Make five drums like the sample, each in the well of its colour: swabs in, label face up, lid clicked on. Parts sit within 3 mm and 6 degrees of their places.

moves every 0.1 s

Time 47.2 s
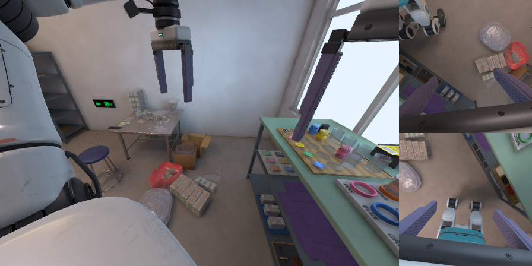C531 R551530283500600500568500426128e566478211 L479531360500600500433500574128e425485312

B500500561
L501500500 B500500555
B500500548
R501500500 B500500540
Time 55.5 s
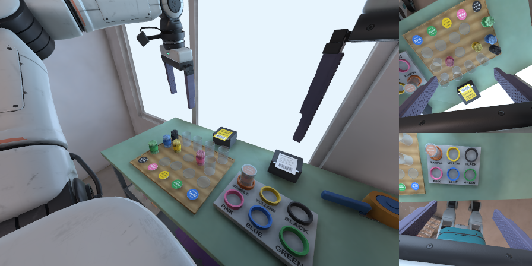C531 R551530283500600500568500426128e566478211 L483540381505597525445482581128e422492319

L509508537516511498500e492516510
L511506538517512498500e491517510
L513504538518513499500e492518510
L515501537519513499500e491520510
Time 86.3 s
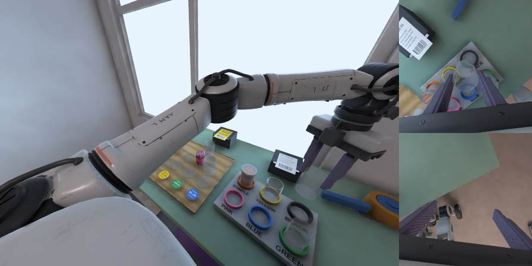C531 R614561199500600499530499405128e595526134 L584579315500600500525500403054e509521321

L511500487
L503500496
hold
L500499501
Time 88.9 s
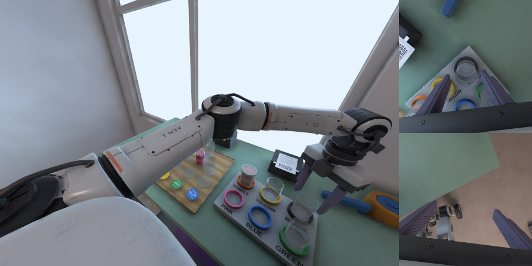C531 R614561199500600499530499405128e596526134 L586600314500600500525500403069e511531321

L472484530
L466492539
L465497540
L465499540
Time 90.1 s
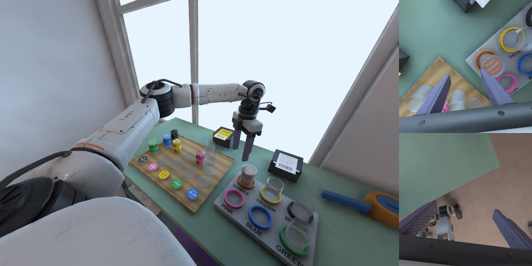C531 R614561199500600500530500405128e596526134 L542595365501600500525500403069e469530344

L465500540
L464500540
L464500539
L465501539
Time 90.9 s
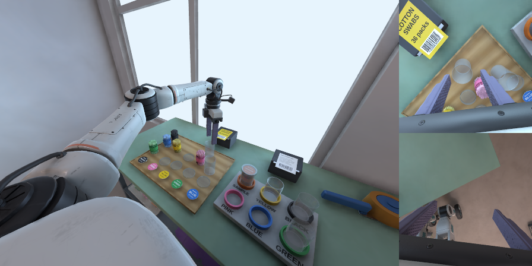C531 R614561199500600500530499405128e596526134 L514597395500600499525499403069e458534346

L497502503
hold
hold
hold
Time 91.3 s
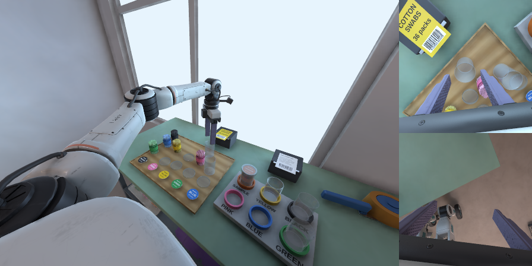C531 R614561199500600500530499405128e596526134 L513598396500600500525500403069e457534346

L501507501
L502514501500501500500
L501518501
L500518501
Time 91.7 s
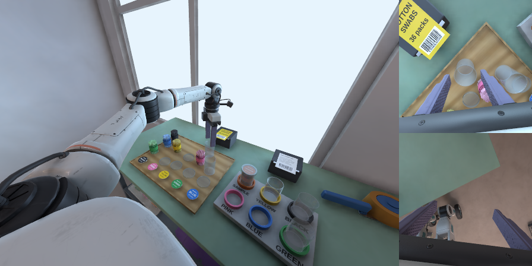C531 R614561199500600499530499405128e596526134 L514603397500600500524500403069e458536347

L500516500
L500514500
L500508500
hold
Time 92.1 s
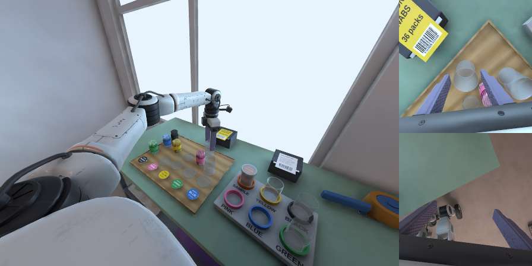C531 R614561199500600499530499405128e596526134 L514609397500600500524500403069e458538347

hold
L500500500500500500482
hold
hold
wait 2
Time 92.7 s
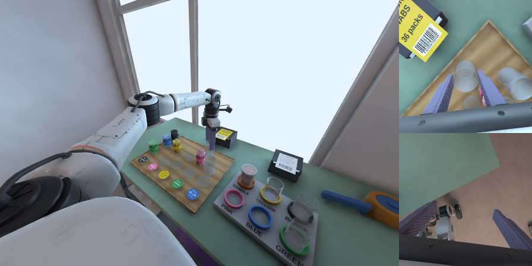C531 R614561199500600499530499405128e596526134 L514609397500600500524500403054e458538347

hold
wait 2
L500485499e499489499
L501469498e500485499
L504457492e499482498
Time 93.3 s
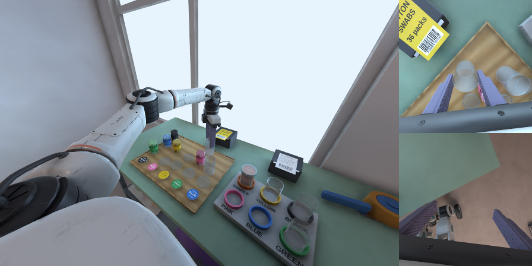C531 R614561199500600499530499405128e596526134 L514602396500600500524500403054e458535347

L507453485
L511455474
L515463463
L518475456
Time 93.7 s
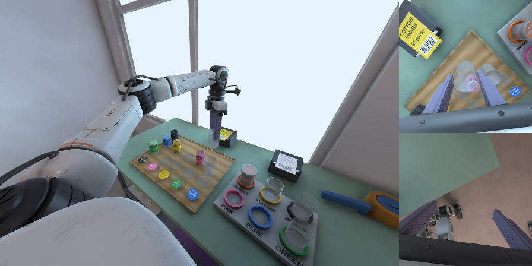C531 R614561199500600499530499405128e596526134 L519584385500600501524501403054e456527345

L521485452
L522493449
L522498448
L522500449e508493498
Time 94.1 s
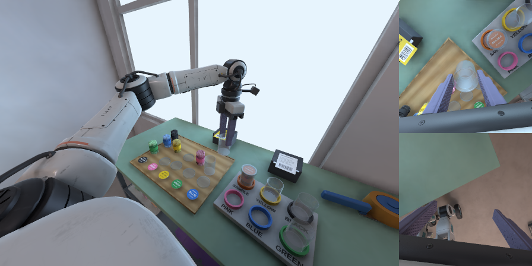C531 R614561199500600499530499405128e596526134 L528580364500600501525501403054e456525345

L522500449
L522500449
L522500449500500500500
L522500448
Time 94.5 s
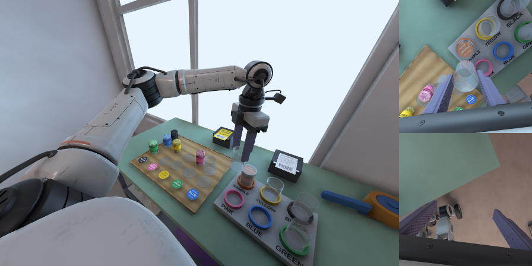C531 R614561199500600499530499405128e596526134 L537580341500600501525501403054e463522344

L522500448
L522501449
L522501450
L518500458e526492490
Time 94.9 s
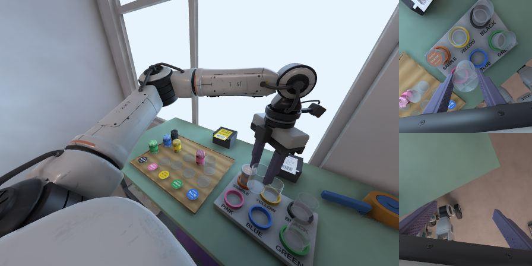C531 R614561199500600499530499405128e596526134 L547580319500600501525501403054e476519340

L513500469e519492491
L507500484
L503500495
hold
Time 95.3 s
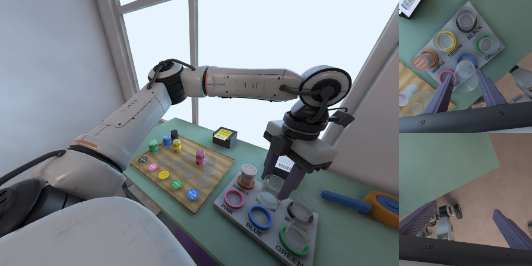C531 R614561199500600499530499405128e596526134 L550580310500600501525501403054e481517338

hold
L500509501
L500519501499500500500
L499529501
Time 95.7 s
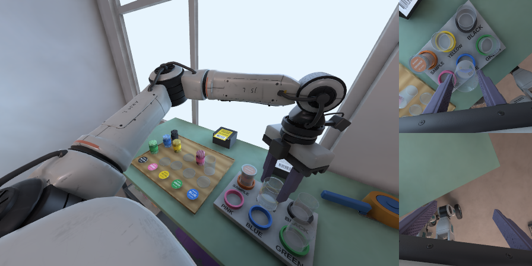C531 R614561199500600500530499405128e596526134 L550584310500600500525500403054e481519338

L500534500
L500532500
L500526500
L500521500
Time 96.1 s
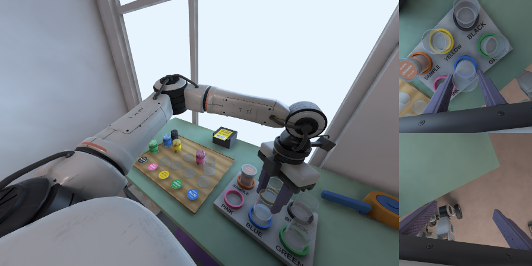C531 R614561199500600500530499405128e596526134 L550597310500600500524500403054e482526340

L500518500
L500516500
L500514500500500500510
L500509500500500499509
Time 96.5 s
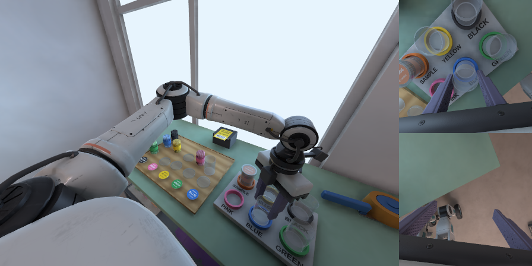C531 R614561199500600500530499405128e596526134 L550605310500600499525500403054e482529341

hold
hold
hold
hold
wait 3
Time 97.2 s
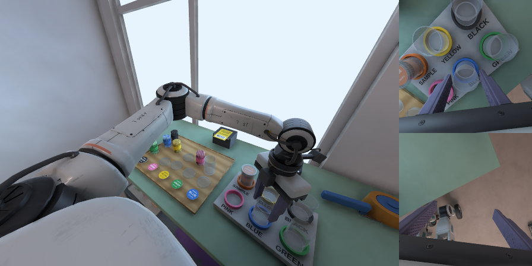C531 R614561199500600499530499405128e596526134 L550606310501600499525499403063e482530341

hold
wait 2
L500486501501500501506
L497473505
L486474519501502501500
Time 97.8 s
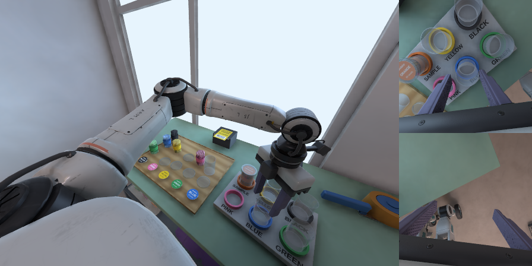C531 R614561199500600500530500405128e595526134 L549598312500600501524501403069e481527341

L474483536500504500500e466494509
L468492545499505500500e458498510
L467497546500505500500
L468499545500505500500
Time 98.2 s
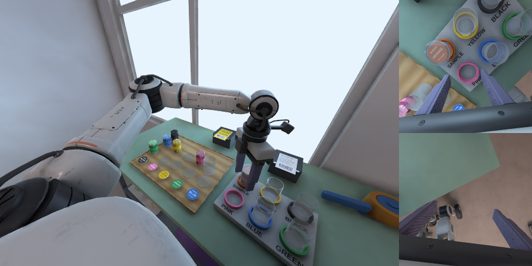C531 R614561199500600500530500405128e596526134 L536595331500600500517500401069e464526345

L467499546500505501500
L467500546500504501500
L468500546501504501500
L468501546501505500500
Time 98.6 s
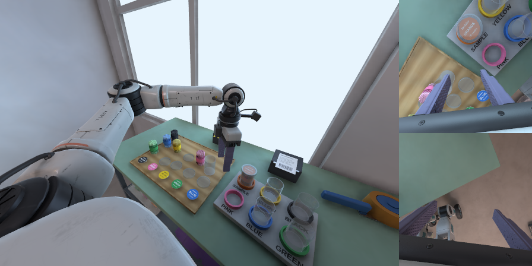C531 R614561199500600500530500405128e596526134 L522595351500600500510500400069e449530346

L469503544500505500500
L474507535500504501500
L482509524501503501500e488501498
L492506512
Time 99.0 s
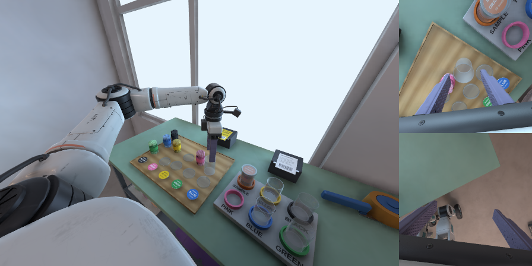C531 R614561199500600500530500405128e596526134 L512598365499600500505500400069e440532345

L498501504
hold
hold
L501507500500500499500
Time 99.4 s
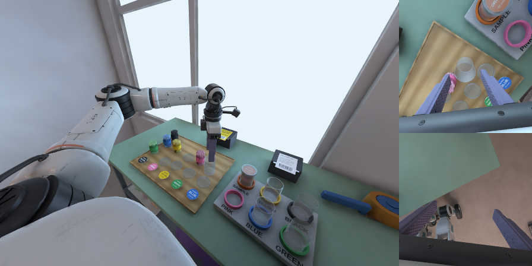C531 R614561199500600499530499405128e596526134 L512598365499600500505501400069e440532345

L502515500
L501519500
L500518500
L500516500
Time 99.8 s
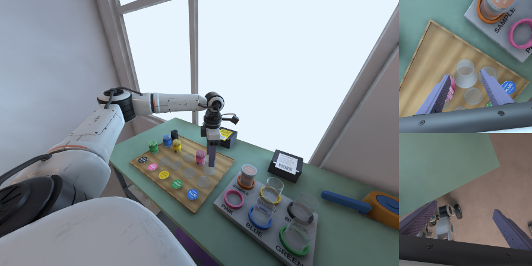C531 R614561199500600499530499405128e596526134 L512606365500600500504500400069e440535345

L500514500
L500508500
hold
hold
L500500500500500500482
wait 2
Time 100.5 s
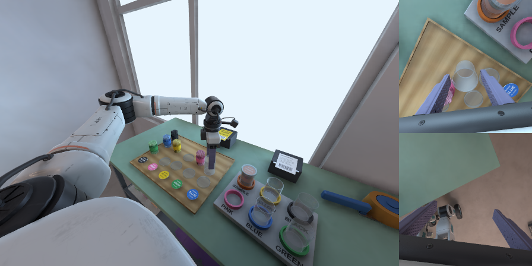C531 R614561199500600499530499405128e596526134 L512609365500600500505500400069e440536345

hold
hold
hold
hold
hold
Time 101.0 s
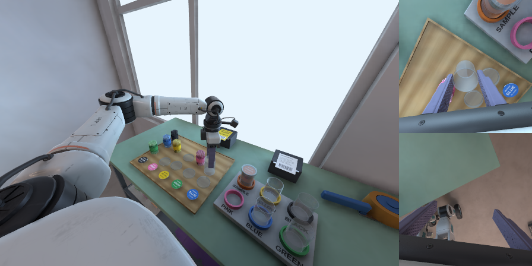C531 R614561199500600499530499405128e596526134 L512609365500600500505500400053e440536345

L500486500
L501471499
L504458493
L507453486
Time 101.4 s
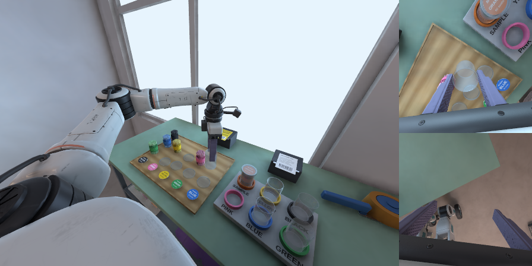C531 R614561199500600499530499405128e596526134 L513595363500600500505500400053e440533345

L513455476
L517463466e515481499
L521474458e518483499
L523484454e521486499
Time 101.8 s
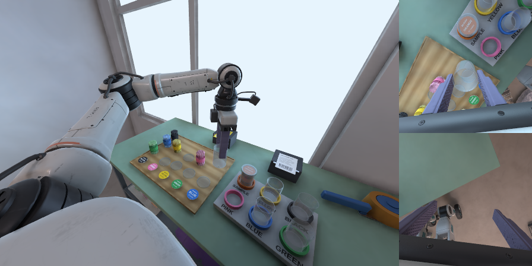C531 R614561199500600499530499405128e596526134 L521581348500600501505501400053e445525345

L525493452
L525497453
L520500460
L515500470
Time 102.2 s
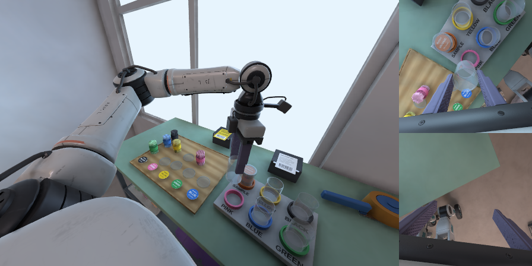C531 R614561199500600499530499405128e595526134 L530580329500600501505501400053e456521344

L509500484
L503500495
hold
hold
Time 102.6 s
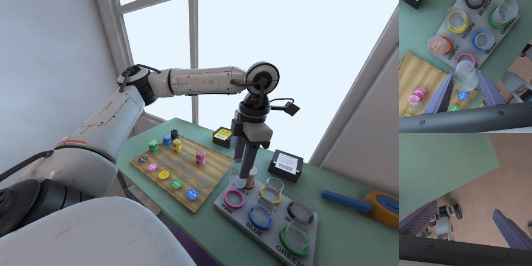C531 R614561199500600499530499405128e596526134 L532579326500600500505500400053e459521344

hold
L500509500499500500500
L501520500
L501530500
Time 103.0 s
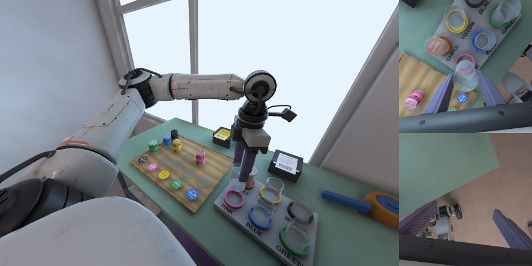C531 R614561199500600499530499405128e596526134 L532585326500600499505499400053e459523344

L501534500e500511503
L500532500e500509502
L500526500
L500521500
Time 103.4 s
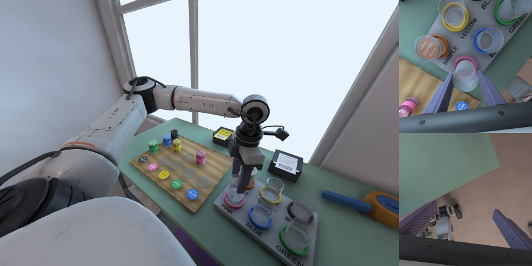C531 R614561199500600499530499405128e596526134 L532598326500600499505499400053e460527345

L500518500
L500516500
L500514500500500500509
L500509500
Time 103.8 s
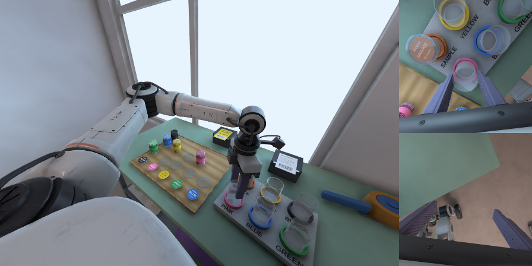C531 R614561199500600500530499405128e596526134 L532605326500600499505499400053e460530346

L500504500
hold
hold
L500500500
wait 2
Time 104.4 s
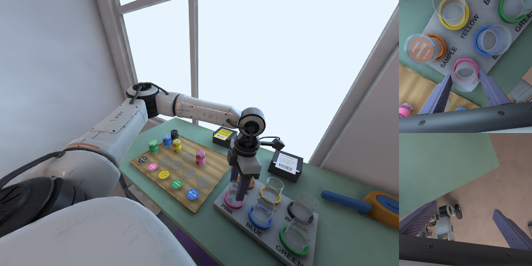C531 R614561199500600499530499405128e596526134 L532605326500600499505499400062e460531346

L500486500
L498474503501500499500
L488475517501497497500
L478483532501494495500
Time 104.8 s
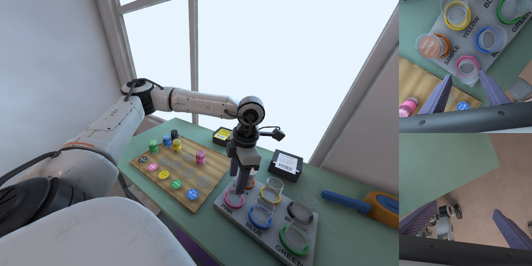C531 R614561199500600500530500405128e595526134 L530597329502600500506500400062e455529346

L472490541500492494500
L471495542500491494500e453507495
L472498543501491494500e455506492
L473499543502492494500
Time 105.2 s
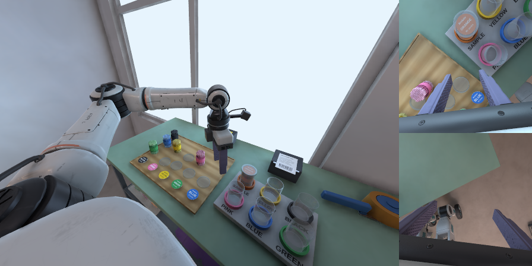C531 R614561199500600500530500405128e596526134 L518594348512599502519499402062e435531344

L473500543502492494500
L473499543502492494500
L473499544503492494500
L472500544503491494500
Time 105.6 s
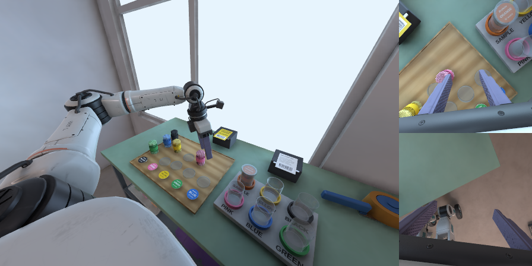C531 R614561199500600500530500405128e596526134 L506594367521598506531500405062e421536339

L472500543502491494500
L472499543503492494500
L472499543503492495500
L471500543503491495500
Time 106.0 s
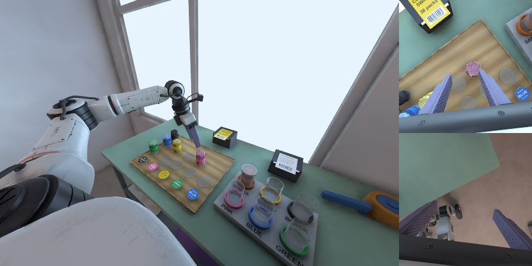C531 R614561199500600500530500405128e596526134 L494594386528595513543499410062e413539335

L471500543504491494500
L471499543504492494500
L471499543504492495500
L471500543504491495500
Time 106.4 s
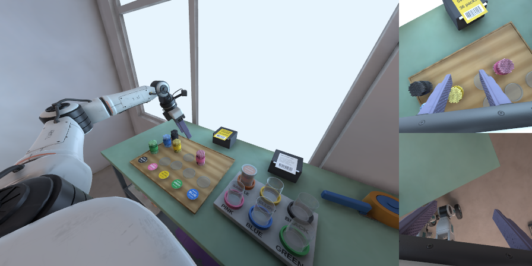C531 R614561199500600500530500405128e596526134 L481594405535591521554499416062e410541333

L471500543505491495500
L471500543505492495500
L471502543505492495500
L473505541505491495500e510498506
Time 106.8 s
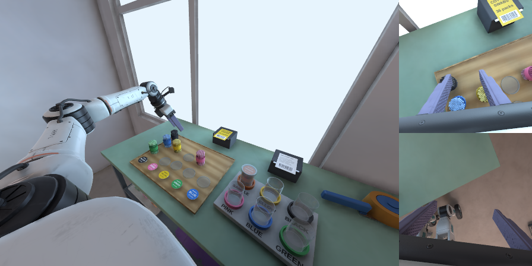C531 R614561199500600500530500405128e596526134 L468594424539587531564499423062e412541334

L479510531504492496500e508498505
L486512521504495498500
L494509510503497499500
L498504503
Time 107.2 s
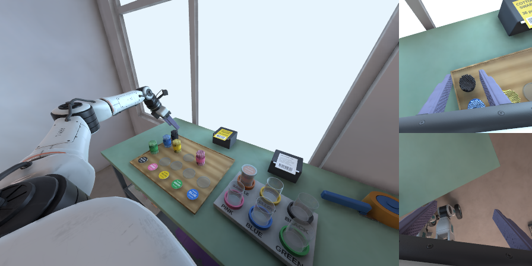C531 R614561199500600499530499405128e596526134 L462598434539584538570500428062e414541336

hold
hold
L501508499499500501500
L501516498
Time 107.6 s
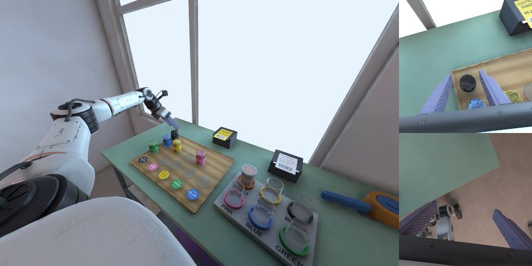C531 R614561199500600500530499405128e596526134 L461600434539584538570500429062e414541336

L501519499
L500517499
L500510500
hold
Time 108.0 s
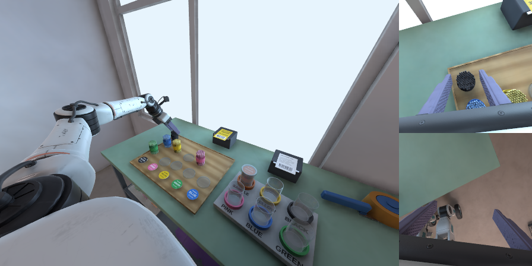C531 R614561199500600499530499405128e596526134 L462607433539584538570500429062e414543336

hold
hold
L500500500500500500480
hold
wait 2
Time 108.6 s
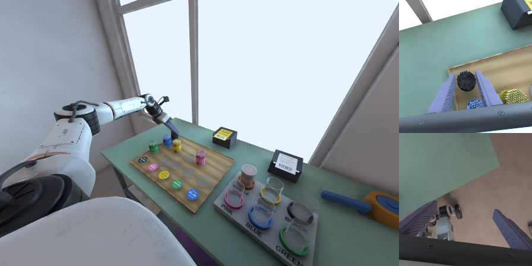C531 R614561199500600499530499405128e596526134 L462607433539584538570500429046e414543336

hold
hold
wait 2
L501486500
L502471499
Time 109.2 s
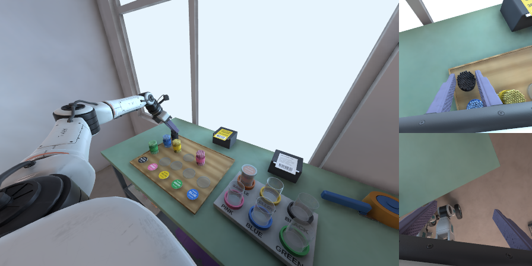C531 R614561199500600499530499405128e596526133 L462603433539584538570500429045e414542336

L506459495500501499500
L511454489500502500500
L519456482500502500500
L527463475500502500500
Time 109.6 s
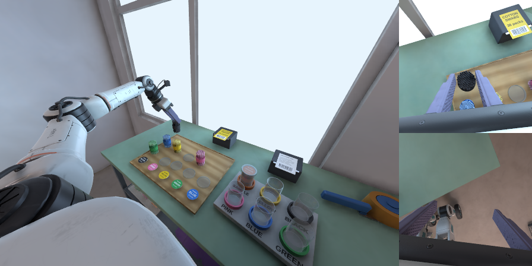C531 R614561199500600499530499405128e596526134 L468584427540584537568500427045e412540334

L533474470500503500500
L537483466
L539492464499503500500
L539497463
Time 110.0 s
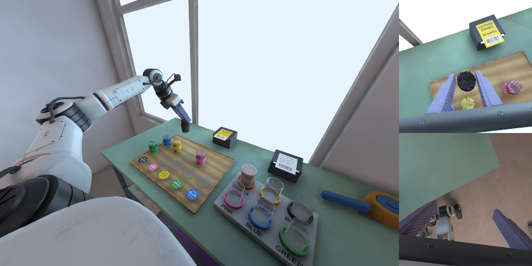C531 R614561199500600499530499405128e596526134 L484577412541584536566500425045e410540333

L540500463499503500500
L540500463500503499500
L540500462500503499500
Re500501500 L539500462499503500500e508494505
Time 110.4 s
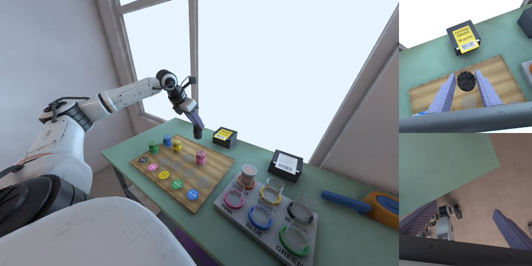C531 R614561199500600499530499405128e596526134 L501578395542584534563500422045e411540333

L539500463499503500500e512491507
L540499464
L540500463500503500500
L539500463500503500500
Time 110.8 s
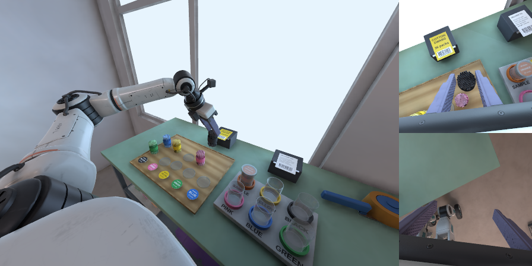C531 R614561199500600499530499405128e596526134 L519577379543584533560501420045e417536337

L539500463499503499500
L540499463499503499500
L540499462500503500500e532488511
L539500463500503500500e533485509
